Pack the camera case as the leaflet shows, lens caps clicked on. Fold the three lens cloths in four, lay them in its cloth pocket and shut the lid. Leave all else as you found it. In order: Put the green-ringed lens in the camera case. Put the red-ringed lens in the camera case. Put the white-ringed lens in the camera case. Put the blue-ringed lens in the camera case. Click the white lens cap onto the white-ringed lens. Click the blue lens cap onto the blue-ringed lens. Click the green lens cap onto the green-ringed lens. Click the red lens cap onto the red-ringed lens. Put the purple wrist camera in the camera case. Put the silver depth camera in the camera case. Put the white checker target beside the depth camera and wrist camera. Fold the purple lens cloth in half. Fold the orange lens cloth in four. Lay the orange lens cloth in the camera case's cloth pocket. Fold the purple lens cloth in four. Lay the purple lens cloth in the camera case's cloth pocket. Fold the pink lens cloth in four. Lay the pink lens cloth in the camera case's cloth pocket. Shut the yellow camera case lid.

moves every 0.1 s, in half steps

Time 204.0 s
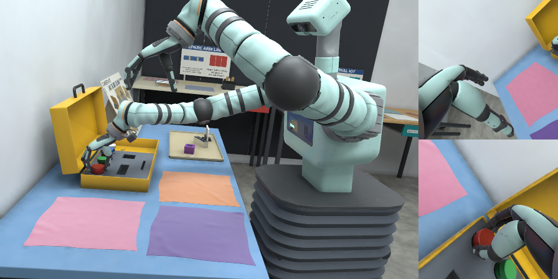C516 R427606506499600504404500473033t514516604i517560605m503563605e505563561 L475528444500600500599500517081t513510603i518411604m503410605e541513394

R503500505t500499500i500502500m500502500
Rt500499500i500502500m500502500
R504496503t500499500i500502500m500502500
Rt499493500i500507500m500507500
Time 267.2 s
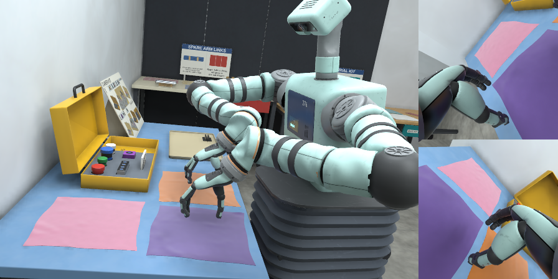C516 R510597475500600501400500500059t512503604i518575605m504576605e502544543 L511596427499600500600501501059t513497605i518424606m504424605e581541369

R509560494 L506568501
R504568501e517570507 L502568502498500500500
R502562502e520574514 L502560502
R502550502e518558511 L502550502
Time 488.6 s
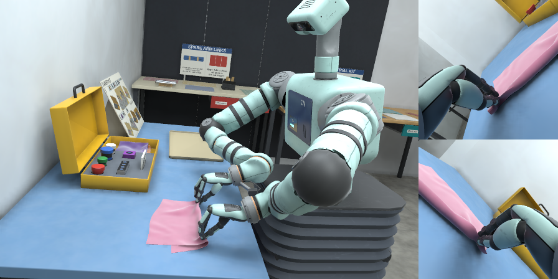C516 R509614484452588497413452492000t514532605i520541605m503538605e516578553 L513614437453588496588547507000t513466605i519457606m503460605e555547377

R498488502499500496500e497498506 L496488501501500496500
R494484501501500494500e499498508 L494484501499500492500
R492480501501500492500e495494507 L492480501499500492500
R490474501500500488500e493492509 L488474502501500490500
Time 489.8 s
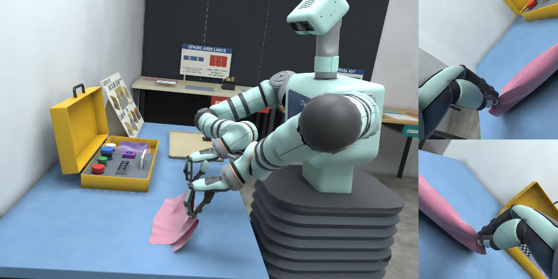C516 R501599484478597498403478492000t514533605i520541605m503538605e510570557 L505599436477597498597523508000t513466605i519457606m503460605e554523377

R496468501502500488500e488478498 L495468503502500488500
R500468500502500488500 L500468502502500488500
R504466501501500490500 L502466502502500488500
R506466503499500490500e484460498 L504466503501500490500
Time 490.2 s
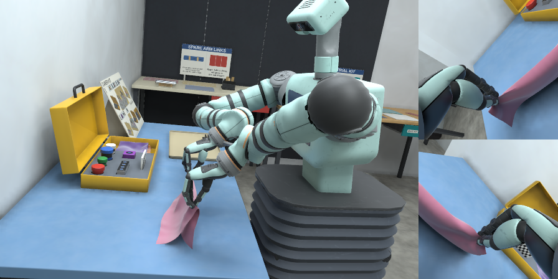C516 R501592484486599499401486491000t514533605i520541605m503538605e508565557 L505592436487599499599513508000t513466605i519457606m503460605e557516377

R506466503499500490500e478442501 L506466503499500490500
R506464503501500490500e478438499 L506466503500500488500
R506466503502500488500e482440500 L504466503500500488500
R504470503501500490500e488450502 L504470503501500490500
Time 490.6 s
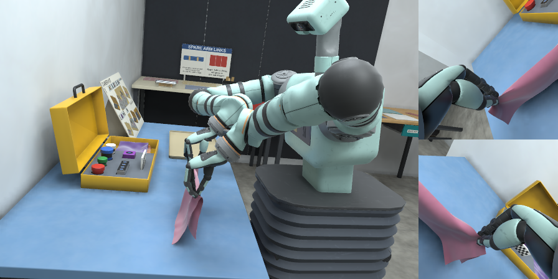C516 R502586484493600499401493491000t514533605i520541605m503538605e503551556 L506586437494600499599506508000t513466605i519457606m503460605e559510377

R504474503501500492500e492462501 L504476503501498494500
R504480503501500494500e494472501 L504480501499498496500
R504486503501500496500e496478501 L504484503501500496500
R502490502e498488502
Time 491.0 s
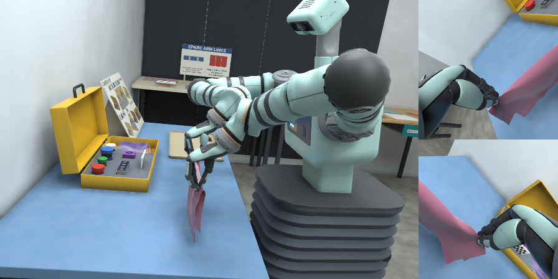C516 R502582484499600500400499491000t514533605i520541605m503538605e502543556 L506581437499600500600501509000t513466605i519457606m503460605e561507377

hold
hold
hold
hold
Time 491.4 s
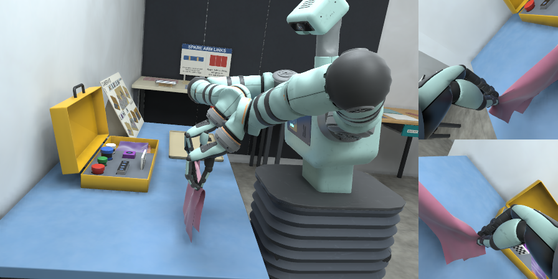C516 R502581484500600500400499491000t514533605i520541605m503538605e502543556 L506581437499600500600501509000t513466605i519457606m503460605e561507377

hold
hold
hold
hold
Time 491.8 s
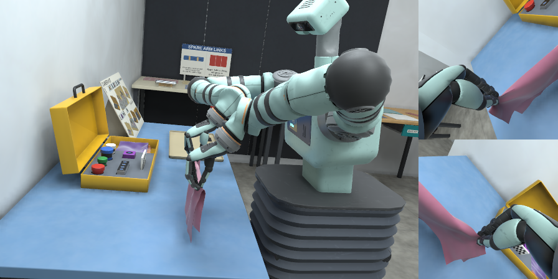C516 R502581484499600500400499491000t514533605i520541605m503538605e502543556 L506581437499600500600501509000t513466605i519457606m503460605e561507377

hold
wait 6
R502498502 L500500500
R502500500 L500502500
R500502498 L500504498
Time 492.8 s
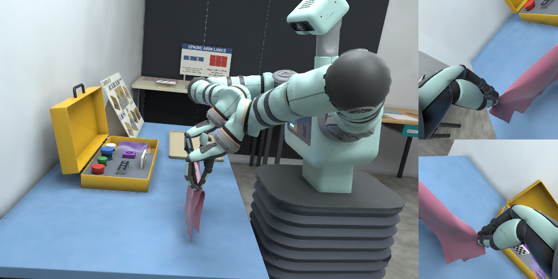C516 R502582484499600500400499491000t514533605i520541605m503538605e502543556 L506582436499600500600501509000t513466605i519457606m503460605e561508377

R500502498 L500508498498500500500
R498504498 L501512496
R497504495500500498500 L499514496
R497504495 L497514495500500498500
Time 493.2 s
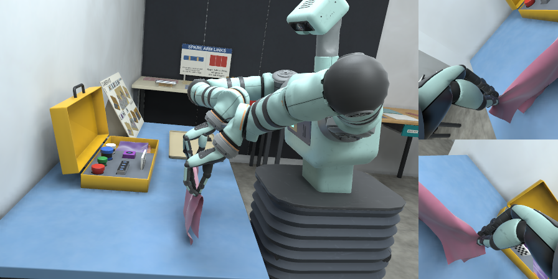C516 R501583483500600500400500491000t514533605i520541605m503538605e502545556 L506585435500600500600500509000t513466605i519457606m503460605e560509377

R497504495 L495512495
R494504497 L493512495
R492504497 L490510497
R490504497 L486508496
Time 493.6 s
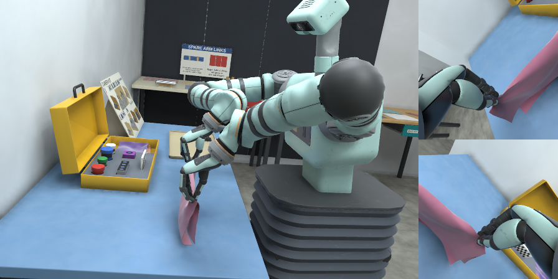C516 R500585481501600500400501491000t514533605i520541605m503538605e502547555 L503588434501600500600499509000t513466605i519457606m503460605e559511377

R488504496 L486506496
R490504497 L486506496
R490504497 L486508496
R492504497 L488506498
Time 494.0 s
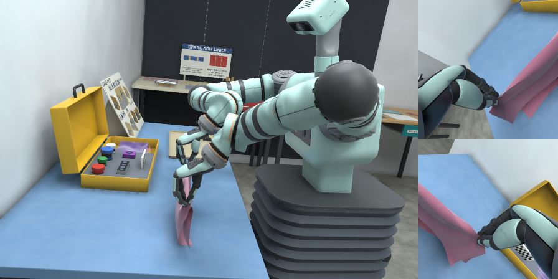C516 R497586480501600500400501491000t514533605i520541605m503538605e503549555 L500591432501600500600499509000t513466605i519457606m503460605e558512377

R494502499 L492504499
R494500501 L494502499
L496500499
R500498500
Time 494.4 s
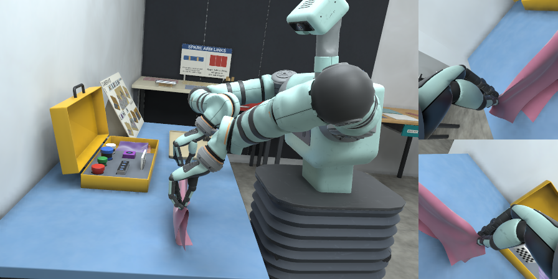C516 R495587479501600500400501491000t514533605i520541605m503538605e503550555 L498592432501600500600499509000t513466605i519457606m503460605e557513378

hold
hold
hold
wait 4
R503496505 L501496504
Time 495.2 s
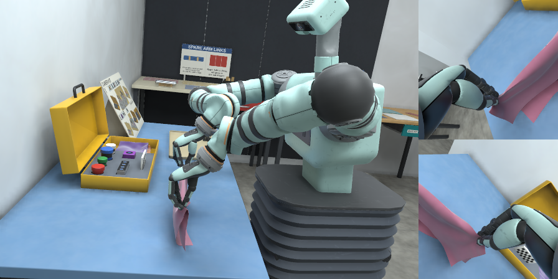C516 R495587479500600500400501491000t514533605i520541605m503538605e503551554 L498592432501600500600499509000t513466605i519457606m503460605e557513378

R503496506 L503496506
R503496508 L505498509
R503498510 L507498511
R502498512 L506498513
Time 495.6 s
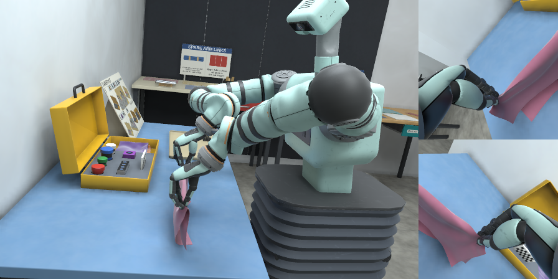C516 R495587481500600500400500491000t514533605i520541605m503538605e503550556 L499592433501600500600499509000t513466605i519457606m503460605e556513378

R502498512 L506498513e489496507
R502498514 L508496513e489496509
R502498514 L508498515e489502505
R502498514 L508498515e489504505
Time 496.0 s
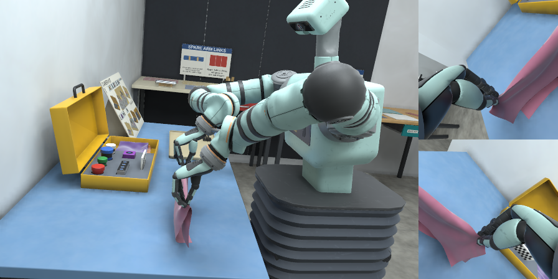C516 R495587483500600500400500491000t514533605i520541605m503538605e503551558 L500592435500600500600500509000t513466605i519457606m503460605e554513379

R504496515 L508498515e489500505
R504496515 L508498515e489500505
R502498514 L508498515e489500505
R502498514 L506498515e489502505
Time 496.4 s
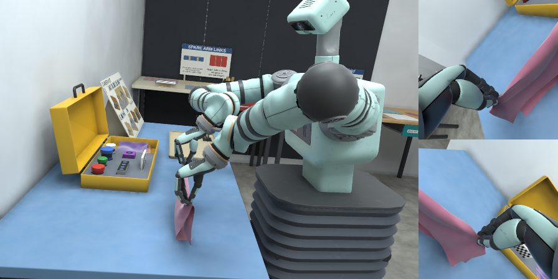C516 R495588486500600500400500491000t514533605i520541605m503538605e503551561 L501593439501600500600499509000t513466605i519457606m503460605e552513381

R502498512 L506498515500500502500e489500505
R502498512 L508498513
R503496510 L507498511
R503496508 L505498509
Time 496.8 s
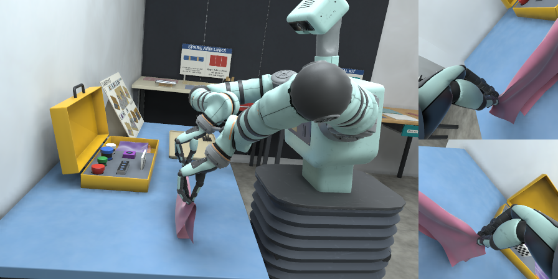C516 R496588488500600500400500491000t514533605i520541605m503538605e503551563 L502593441500600500600500509000t513466605i519457606m503460605e550513382

L503496506
R502498502
R502498502
hold
R504496503498500502500
